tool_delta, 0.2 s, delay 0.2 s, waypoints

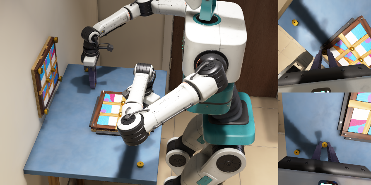R -195 1190 1634, 0 100 0, -11 0 -99, 22. L 31 1156 1311, 0 100 0, -76 0 65, 22. Base. Camera 1207, 1 60 80, 100 -1 0

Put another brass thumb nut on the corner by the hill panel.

R500500500500500500491 L501499506500500501491 B500500500
